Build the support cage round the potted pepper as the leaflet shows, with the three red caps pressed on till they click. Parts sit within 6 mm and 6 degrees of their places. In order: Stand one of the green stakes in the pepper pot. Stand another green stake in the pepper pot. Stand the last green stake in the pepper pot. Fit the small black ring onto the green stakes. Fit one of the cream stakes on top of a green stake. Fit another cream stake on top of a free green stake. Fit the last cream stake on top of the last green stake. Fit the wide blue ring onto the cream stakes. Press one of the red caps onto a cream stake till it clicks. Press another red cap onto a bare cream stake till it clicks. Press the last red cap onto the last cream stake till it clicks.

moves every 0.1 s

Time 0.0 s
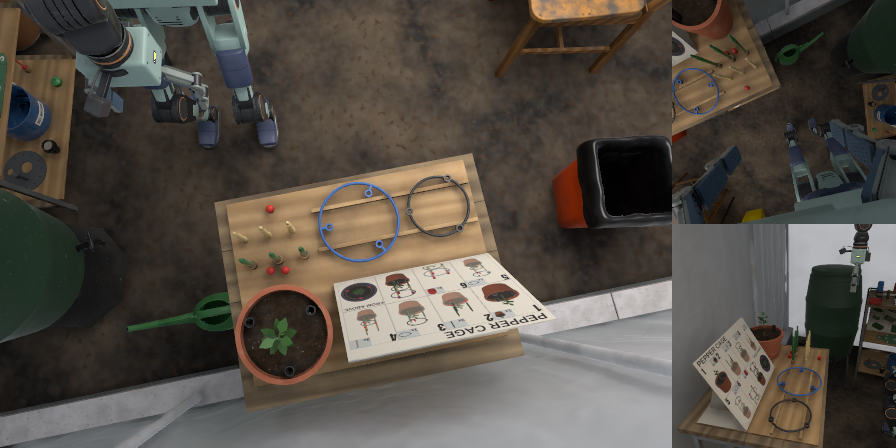C581 R425685339501600500400501497138e400584417

hold
B502502500
B508509500
B515517500
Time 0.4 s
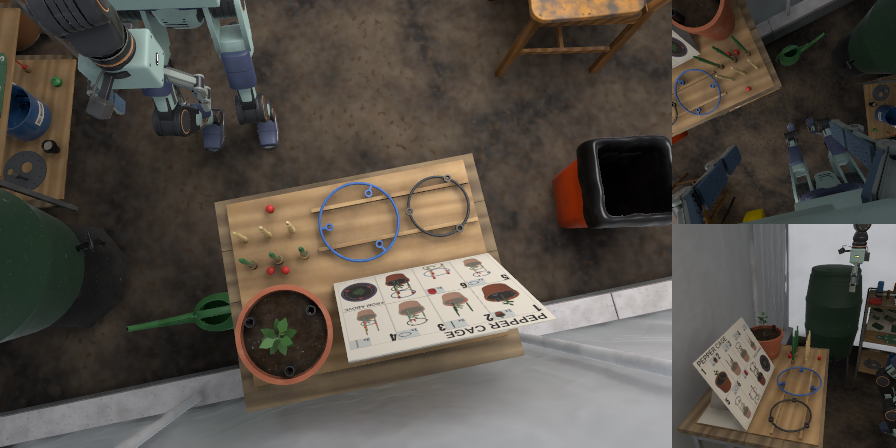C581 R427685337501600500400501497138e401584415

B521524500
B526529500
B527530500
B525528500
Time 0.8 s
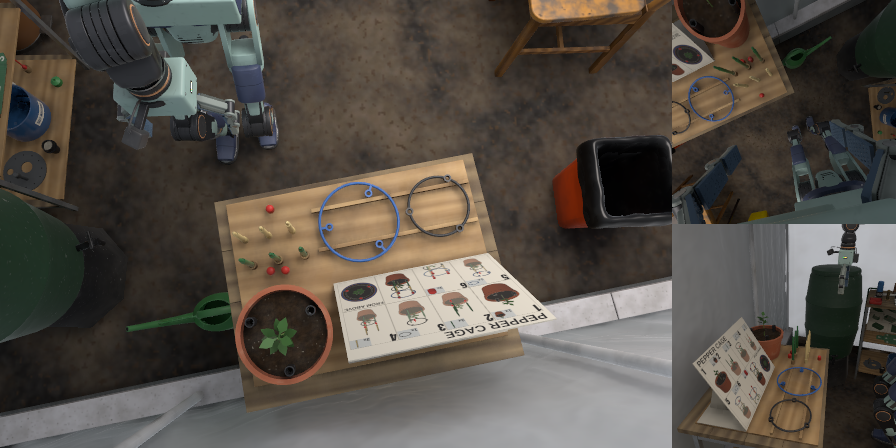C581 R438685328501600500400501497138e413584405

B521523499
B515517499
B508509500
hold
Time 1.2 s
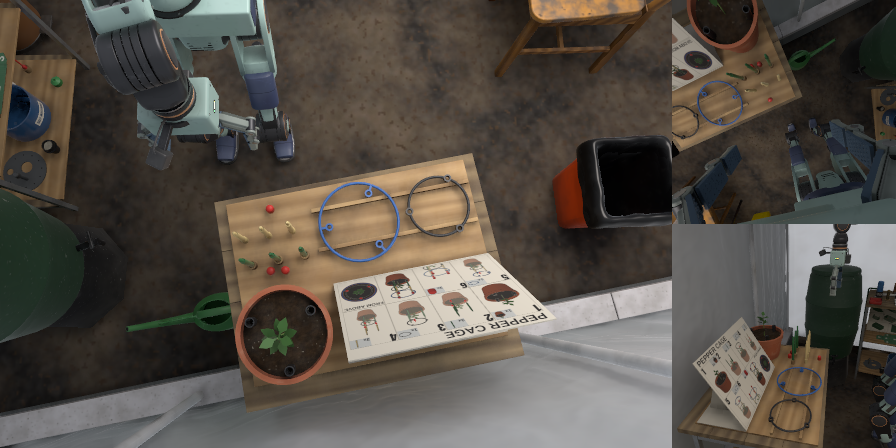C581 R447685321500600501400500497138e422584398

hold
hold
hold
hold
hold
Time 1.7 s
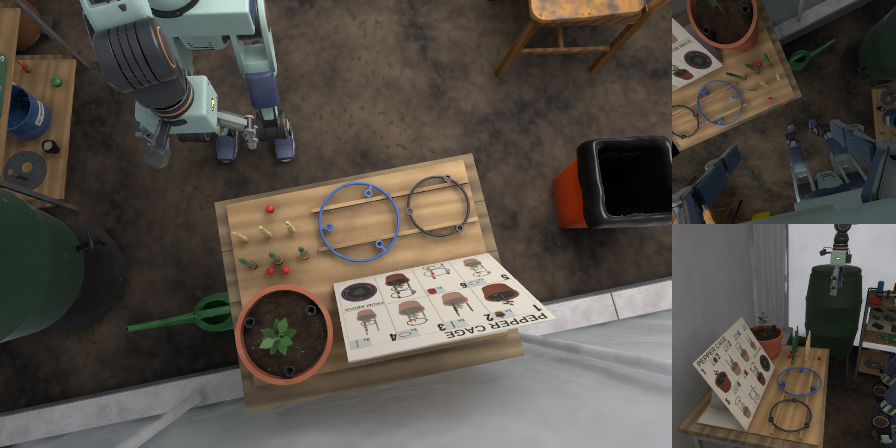C581 R446685321501600500400501497138e421584399

R501505497
R503511492498499500478
R502520484495497499500
R501528478491495498460
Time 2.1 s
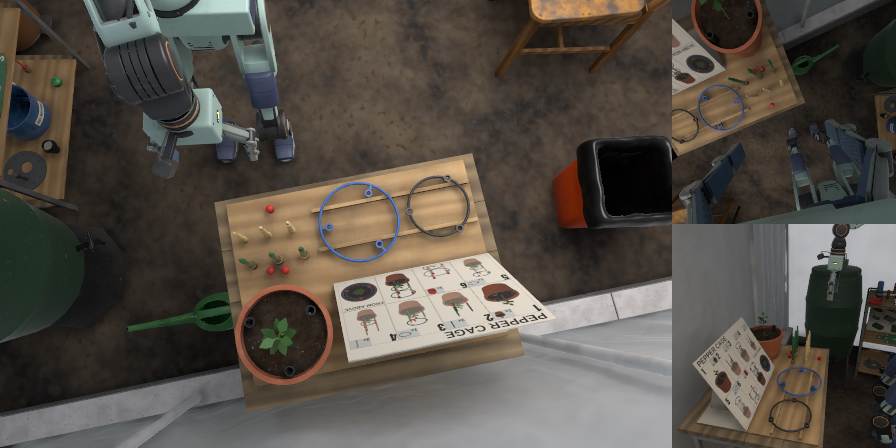C581 R447690317501600497400501495128e423584396

R502534474487494497462
R504536472485493497460
R505537473484493497464
R507537474484493496462
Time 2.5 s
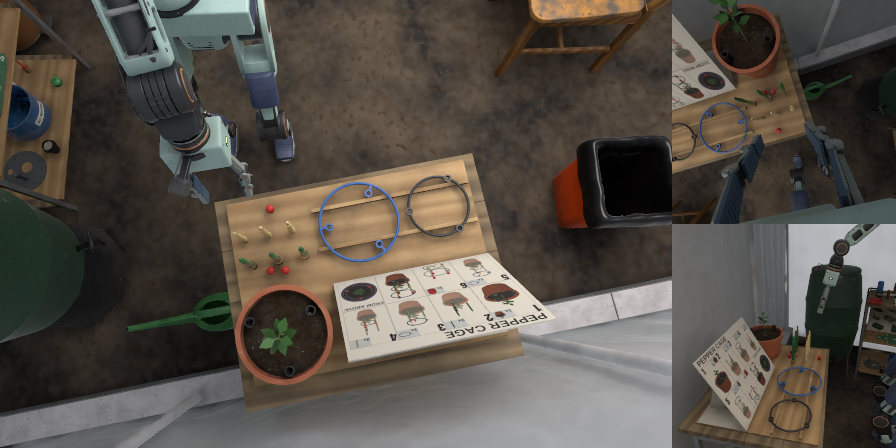C581 R448706305506597477401503485072e425586390

R510537475484492496500
R514536476484492497487
R519535477484493497500
R522533479484493496500
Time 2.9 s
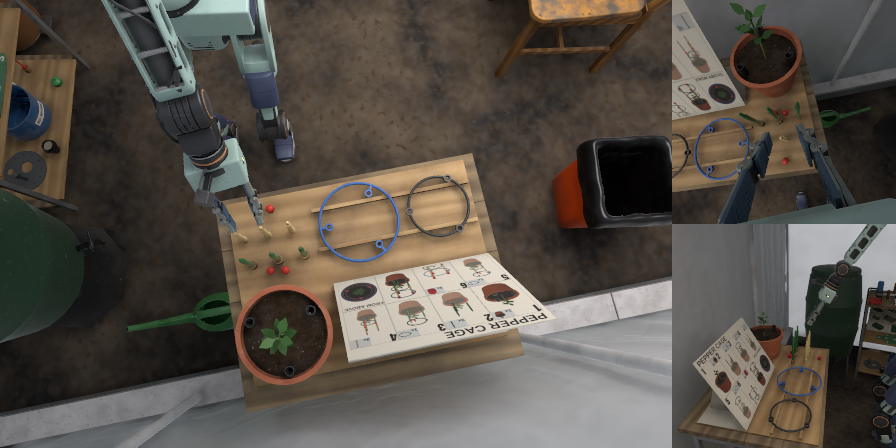C581 R454722295514589457404502474044e428591378

R523532481486493496500
R521528483488494497500
R515521487492497498500
R509513492
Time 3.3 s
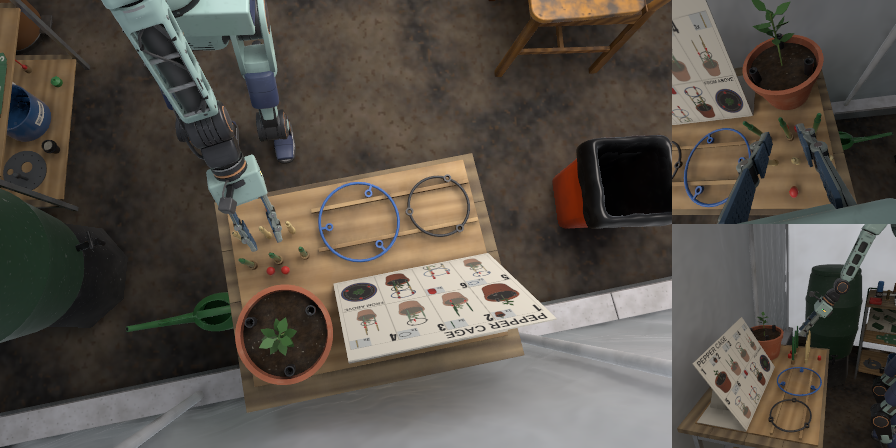C581 R462734287521580444406501466044e432600364

R504506496499499500500
hold
R500500500
hold
R500501500
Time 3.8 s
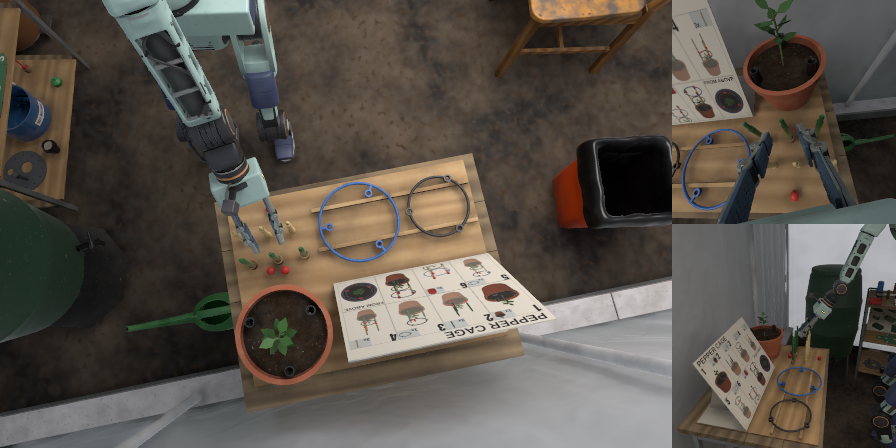C581 R463735286521579443406500465044e432602362

R501504497
R502509492500500500497
R504516487
R505520484499501499500
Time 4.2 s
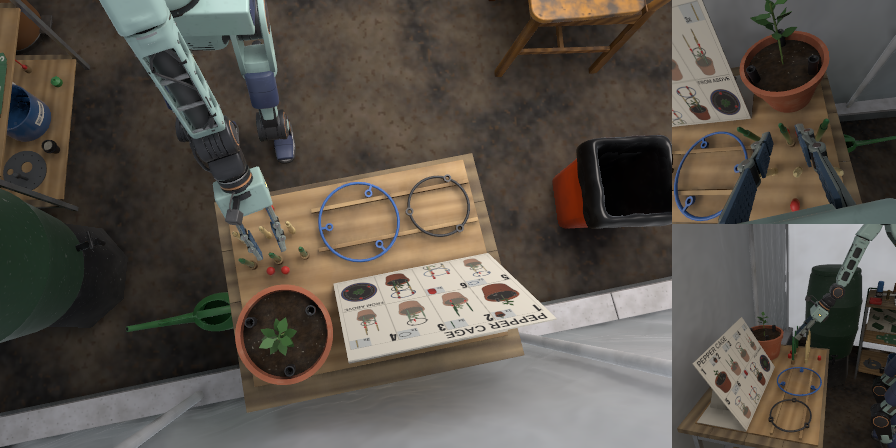C581 R464741282521579443406500465041e434605358

R504517486
R502511491500500500460
R501506496
R501503499
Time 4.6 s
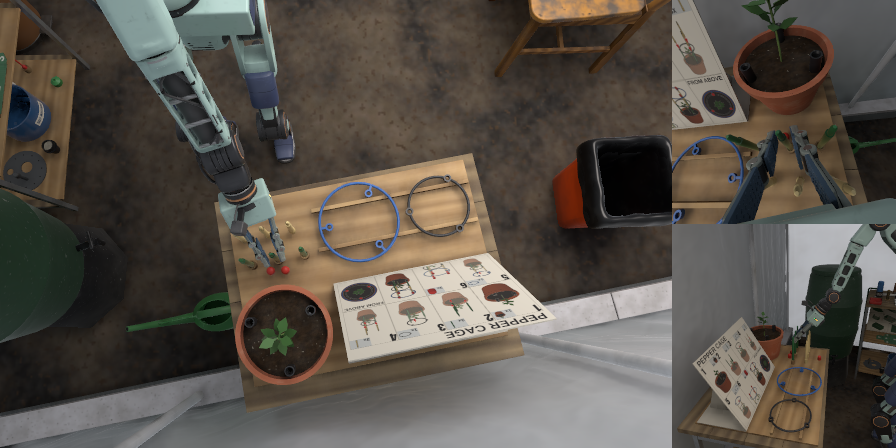C581 R465745278521579443406501466017e435611353

hold
R500500500
hold
hold
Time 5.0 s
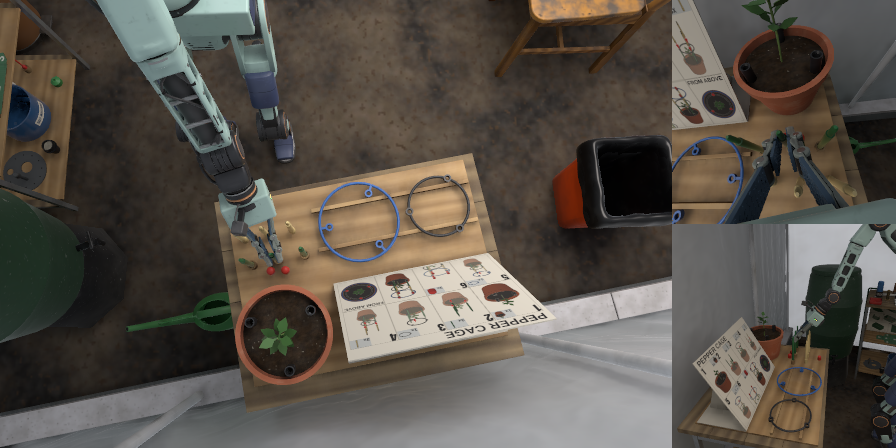C581 R465745278521579443406501466011e435611353

R500494500
R500485500
R500471500
R499460500
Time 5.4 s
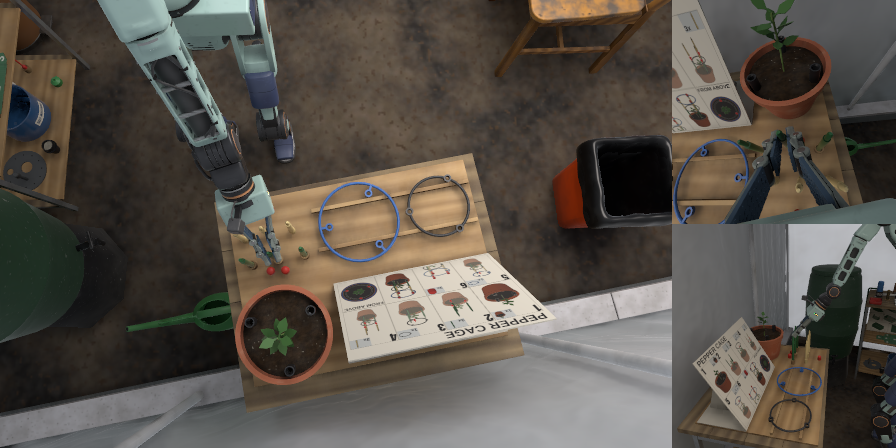C581 R465736278522579443406501466011e434606357

R498454497
R496452492
R493454483500501500500
R490458476
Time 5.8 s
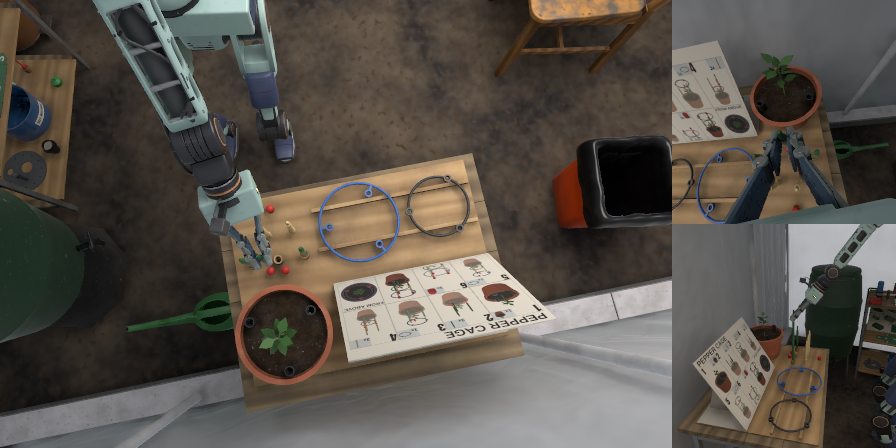C581 R463716273521579443406501466011e429597368

R487463469
R485469463
R485475459499501500500
R486480456
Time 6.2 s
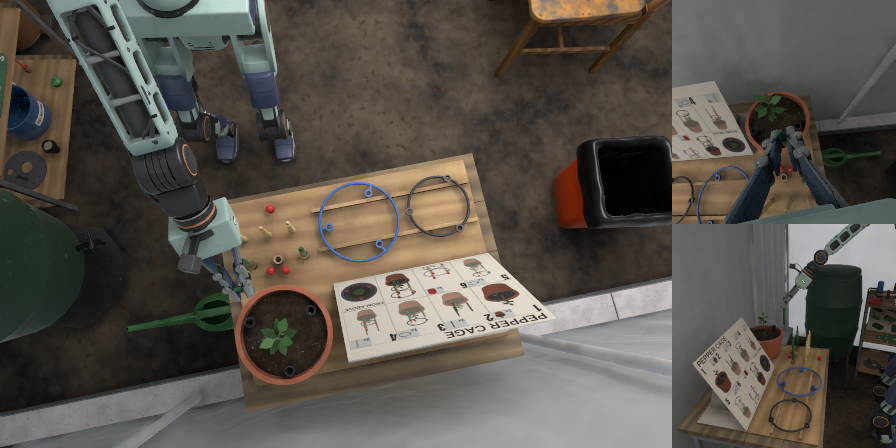C581 R457703257521579443406501467011e422597367

R489485454499501500500
R491490451
R494494451500501500500
R497497451499502500500
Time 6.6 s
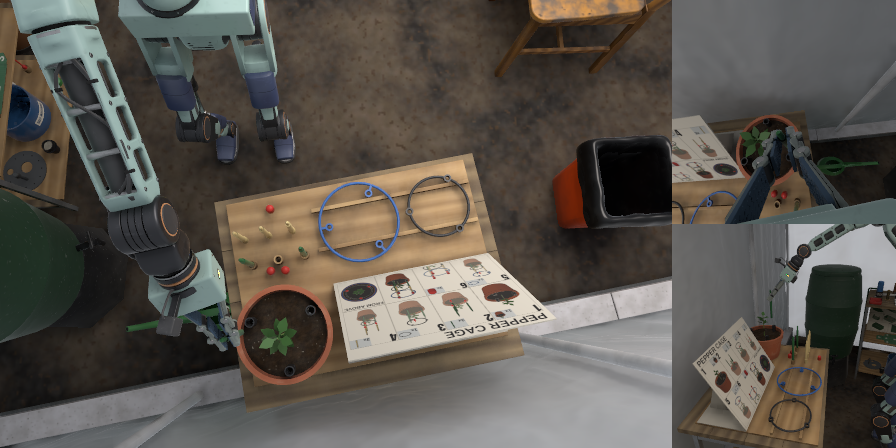C581 R453699238520580443405501468011e420606355

R506499454
R517502460499501500500
R531505471499501500500
R542507483
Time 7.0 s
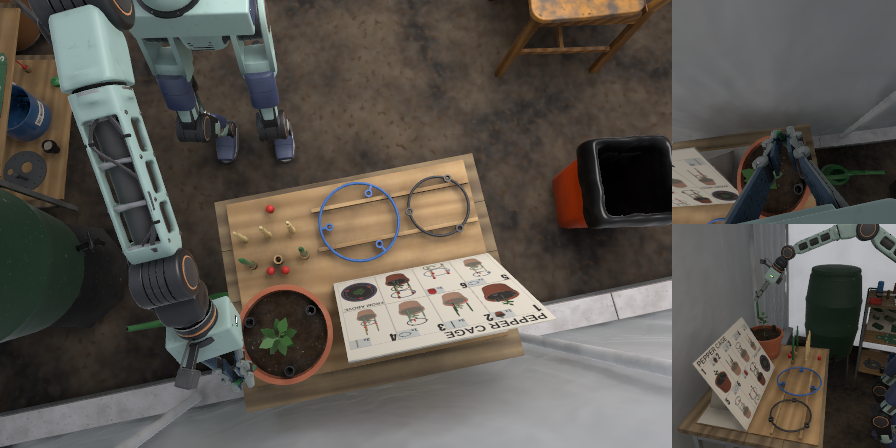C581 R462700220519580443405501469011e426620343

R544508491498501500500
R539509495499501500500
R524511498
R510512499
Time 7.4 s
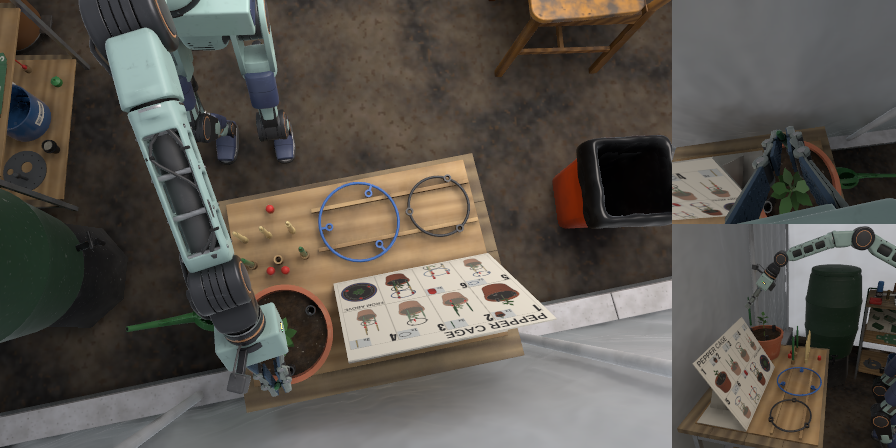C581 R476705218518579442404500470011e437629340

R503507500
hold
hold
R499500500
hold
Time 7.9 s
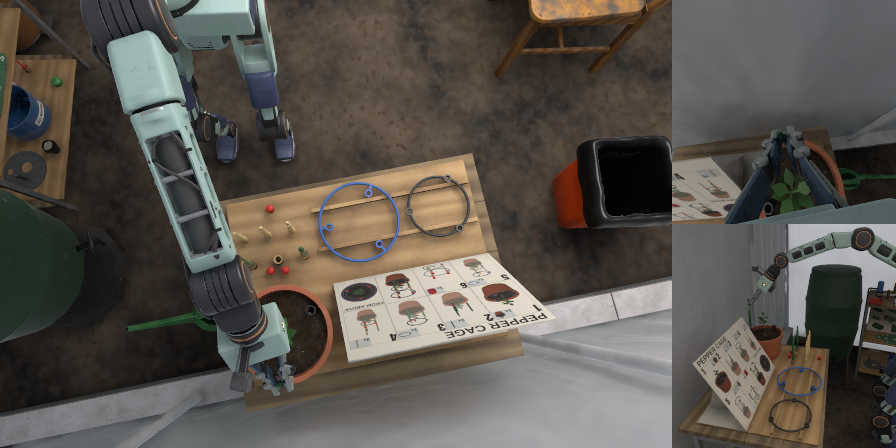C581 R476706218519579442405500470011e437629340

hold
R502503500
R503506501
R502510500
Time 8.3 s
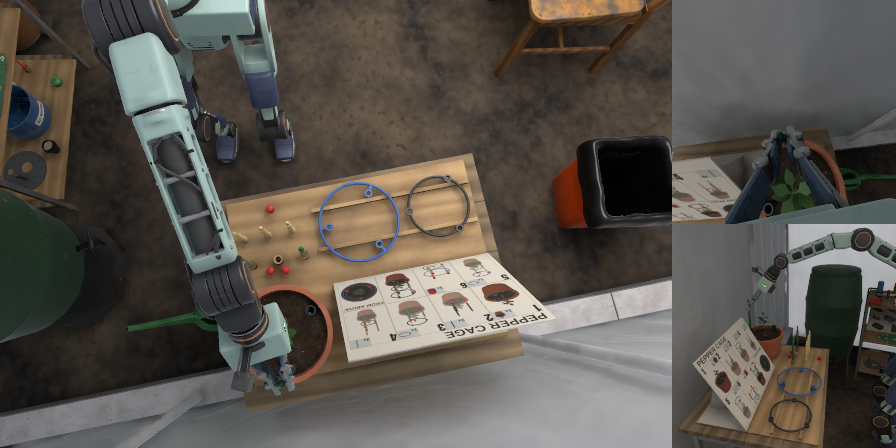C581 R477707218519579442405501470011e437630339

R500512500
R500515500
R500517500
R500515500
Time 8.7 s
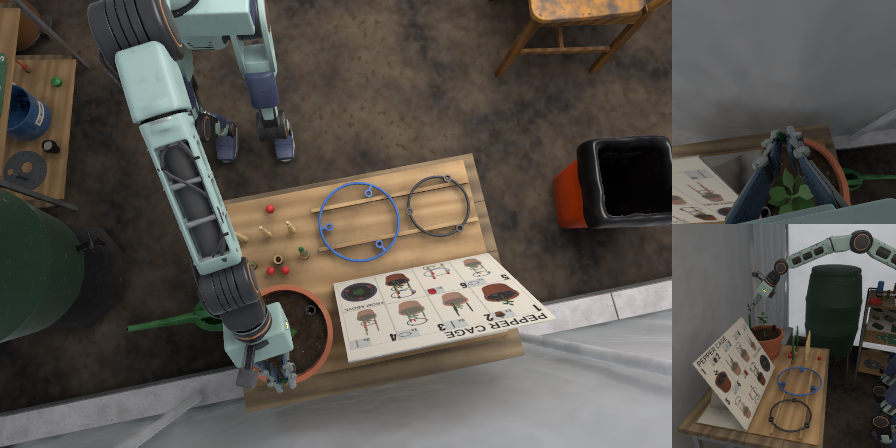C581 R477714218519579442405500470011e438632338

R500512500
R500507501
hold
hold
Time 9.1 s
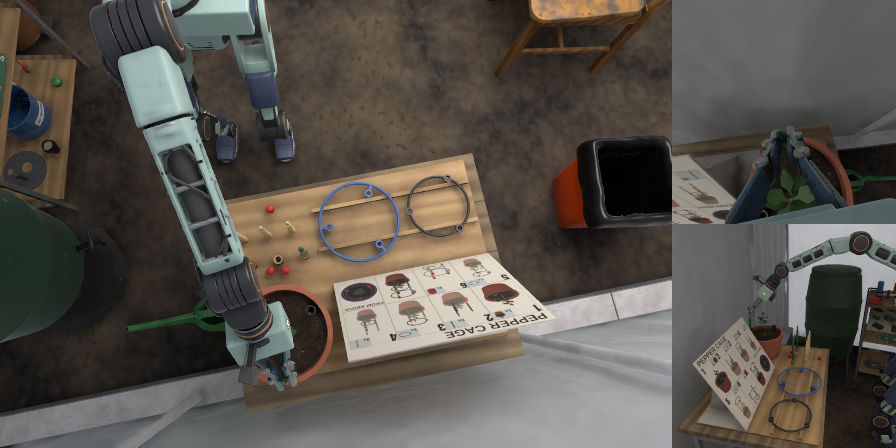C581 R477717218519579441404500470011e438633338

hold
R500501500500500500523
R500499501
R499494504
R497487509501500500515
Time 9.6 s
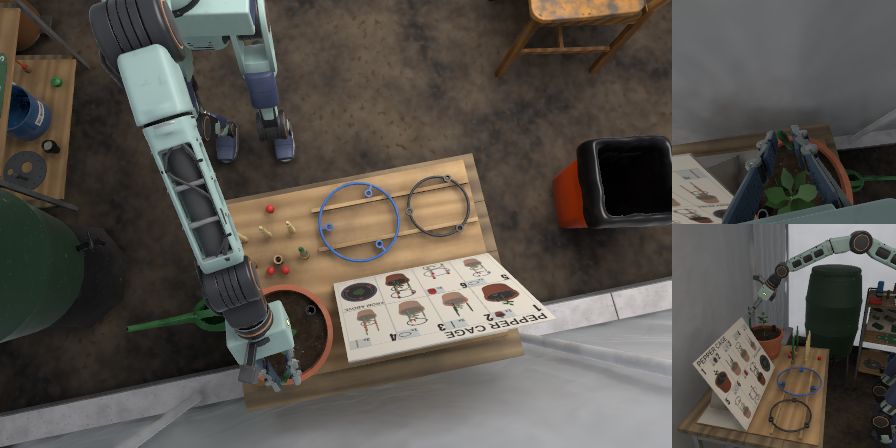C581 R477716218519579441404500470026e438632339

R493474515
R491463519500501500500
R489456520
R488456521501501501505
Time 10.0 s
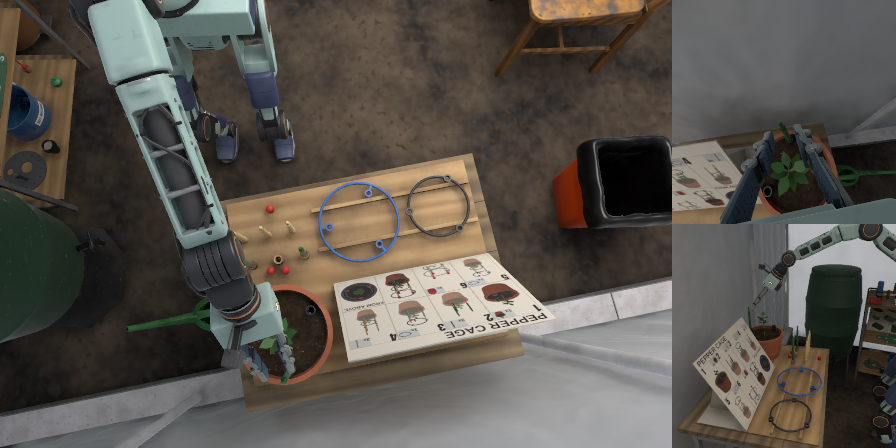C581 R473701227518578441404501471035e435618347

R486465529
R486477540502501500500
R486491547
R486502549501501500504
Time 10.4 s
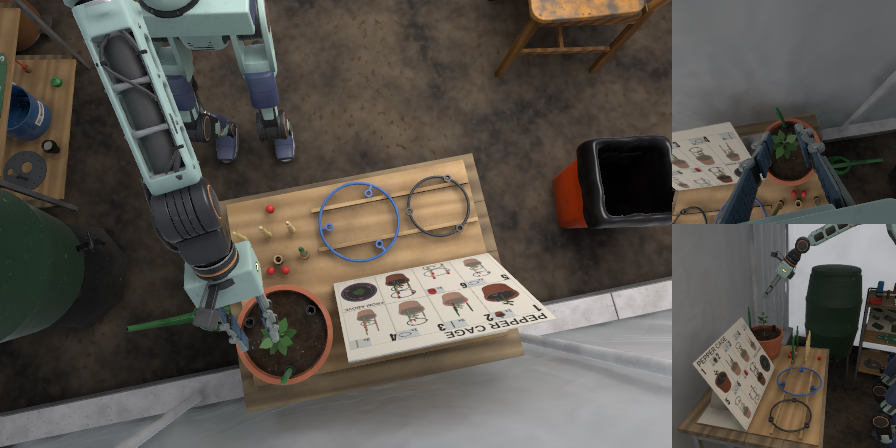C581 R467690243517579442404501473040e431602361

R485513548501501501500
R485519545
R484527540502501500500
R483534536
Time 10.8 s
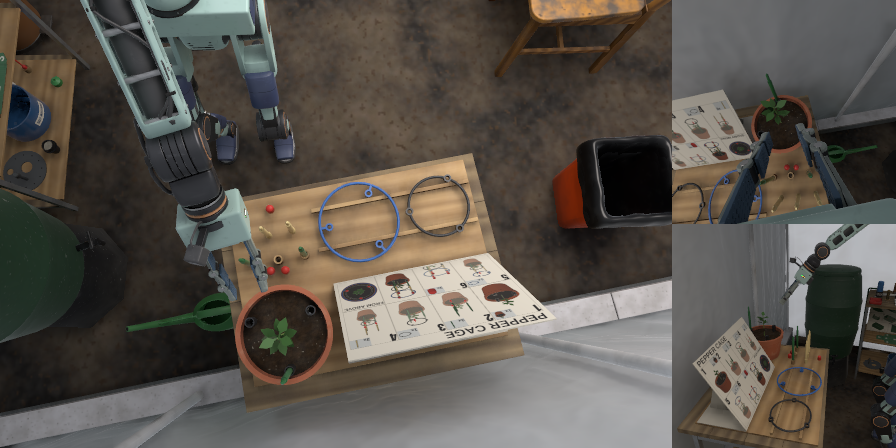C581 R460698263516580442403501474044e428594373

R483540531
R483542527501501501500
R483543526
R484543526502501500500
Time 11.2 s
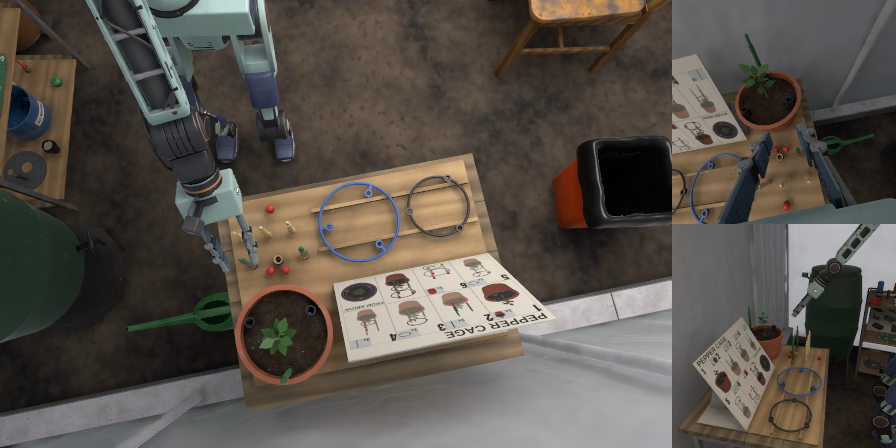C581 R453716276515580442403500475044e428594372

R484540523
R487536519
R493528510
R498519500
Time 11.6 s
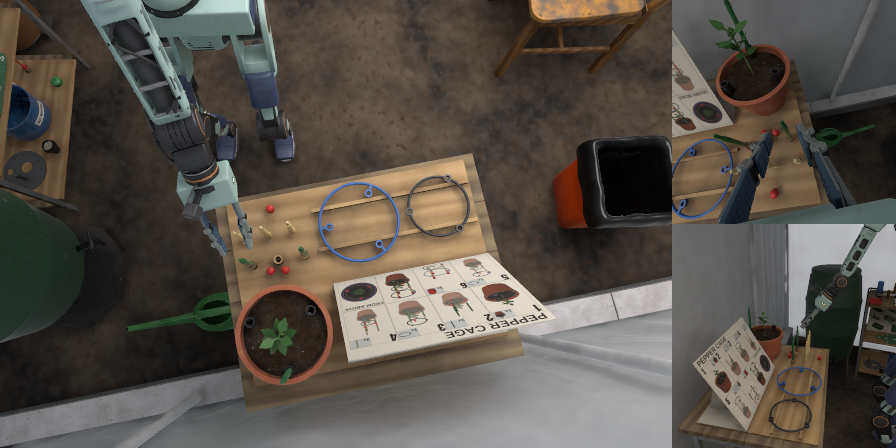C581 R447732284515581443403501476044e427599365

R500509497
hold
hold
R500500500
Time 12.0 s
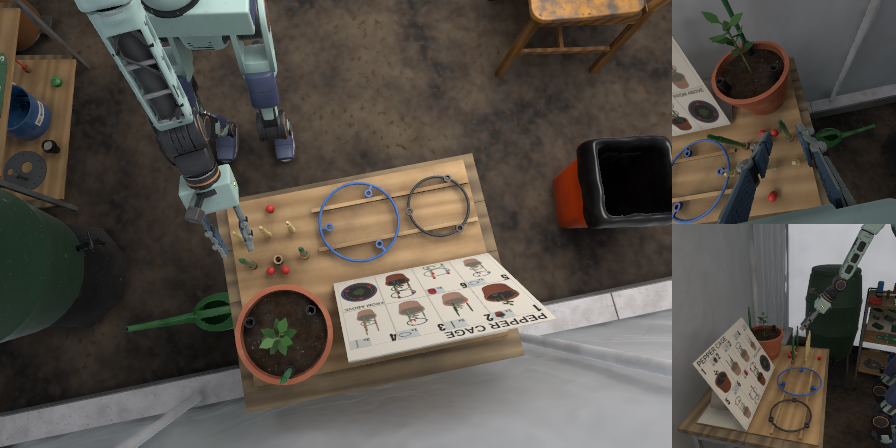C581 R447734283515581443403501476044e428600363

R500501499
R501505496
R503510493500500500497
R505518488
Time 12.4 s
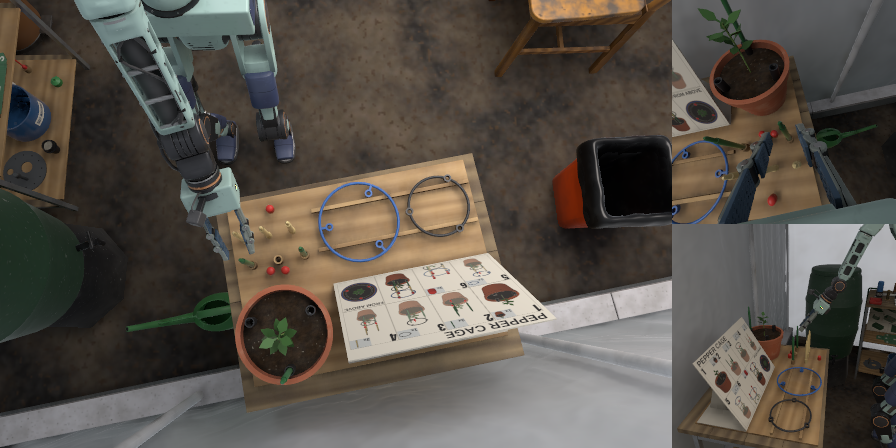C581 R447736282515581443403501476043e429602361

R505522484500501501500
R504520486
R503513491500500500460
R501507496
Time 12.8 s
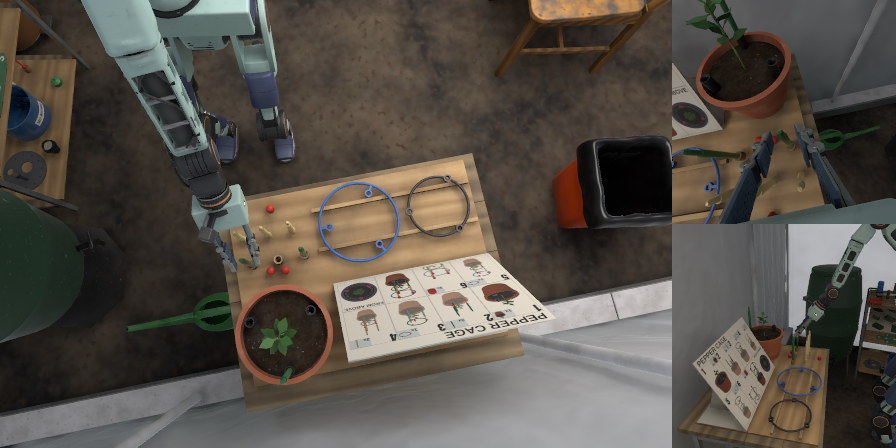C581 R450744276514581443403500477035e432609354

R500503499
hold
R500500500
hold
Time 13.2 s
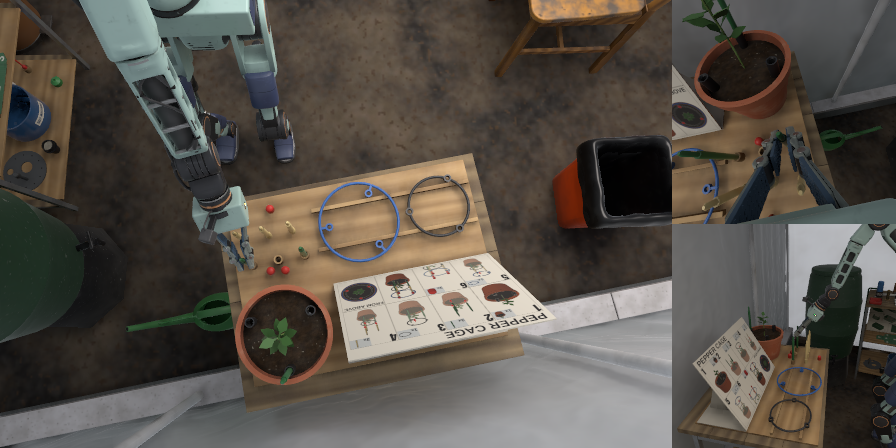C581 R450745275514581443403500476011e432610353

hold
R500493500
R500483500
R500468499
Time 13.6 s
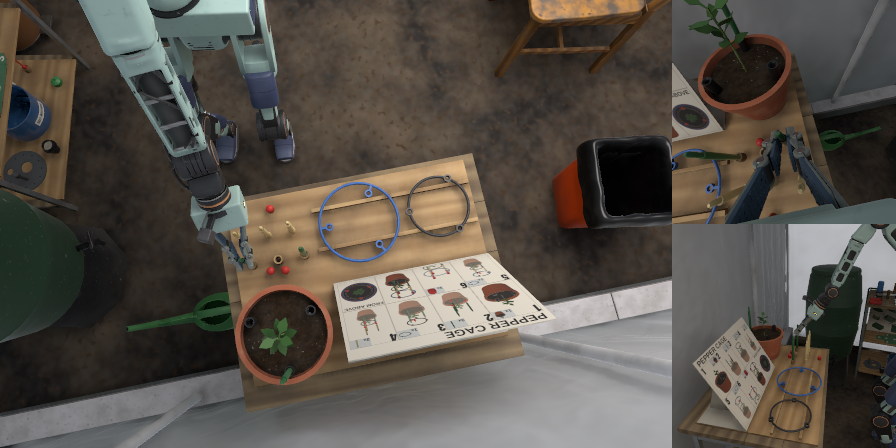C581 R450742275514581443403500476010e431608355

R500457497
R502453488
R504453478
R505457469500501500500
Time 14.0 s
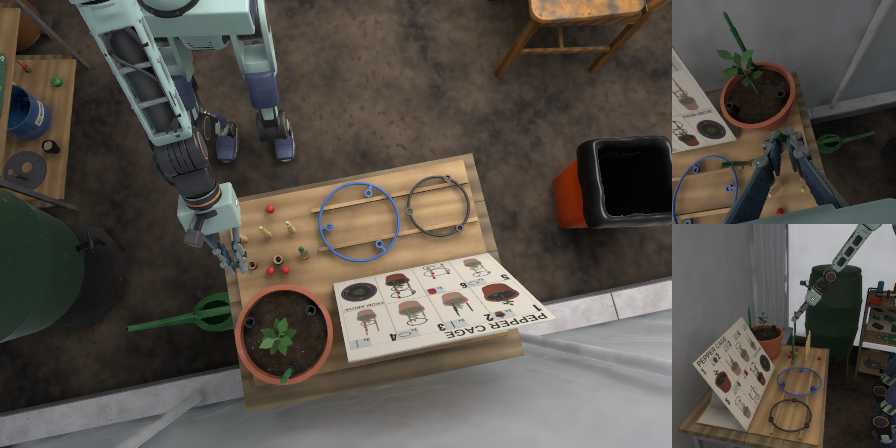C581 R450722270514581444403500476010e427599365

R505460464
R506464462
R506467460500500499500
R507479461
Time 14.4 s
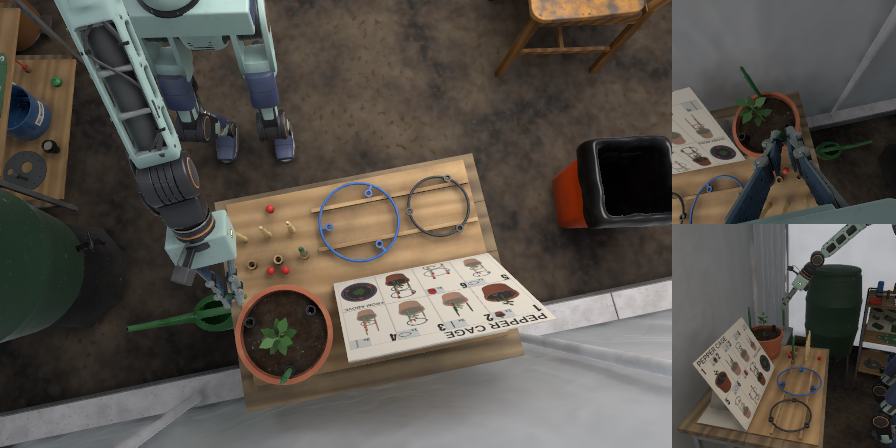C581 R453706254514582444403501477010e425600363

R507491463
R506503475
R503509489
R501507497
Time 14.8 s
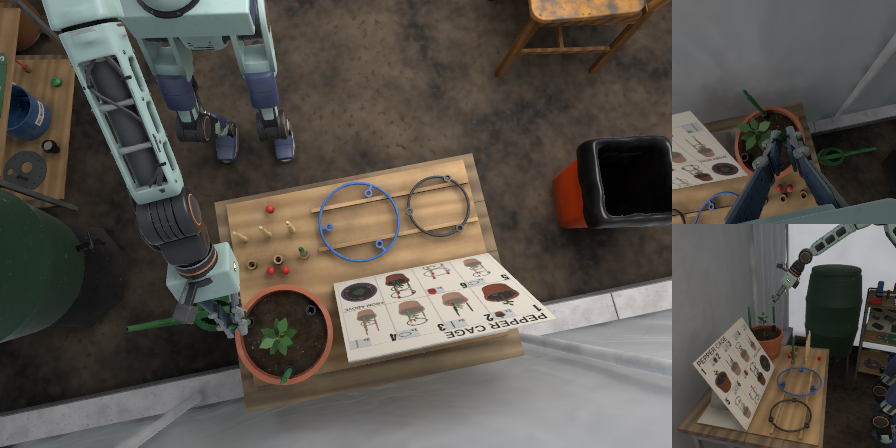C581 R455705243514582444403501477010e426606356

hold
R500500500500501500500
hold
hold
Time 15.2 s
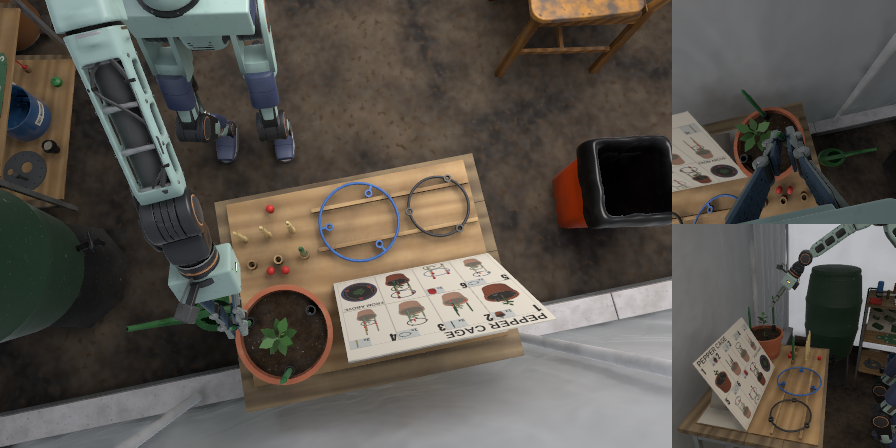C581 R455706242514581443402501478010e427606356

R500503501
R499507502
R500511501
R500512500
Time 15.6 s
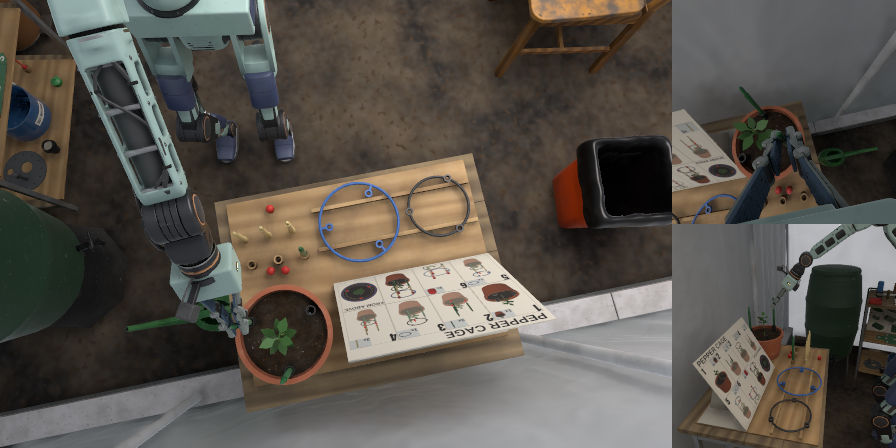C581 R455709243514581443402501478010e427607355

R500515500
R500517501
R500516500
R500512500
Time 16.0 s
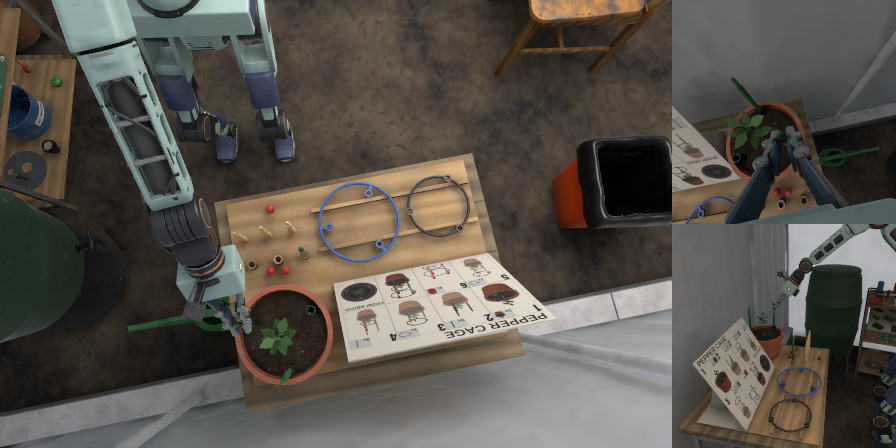C581 R455715243514581443402501478010e428609353

R500507500
hold
hold
R500501501500500500523
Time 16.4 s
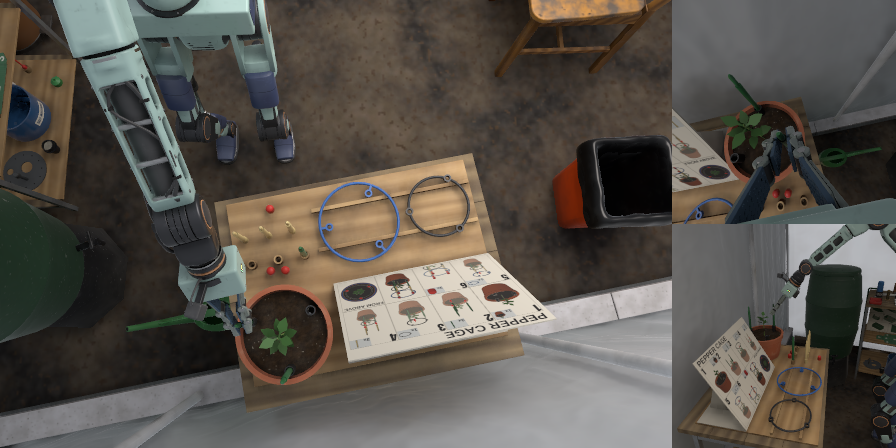C581 R455717243514581443402501478010e428610352

R500500501
R499495504
R498488508
R497480518
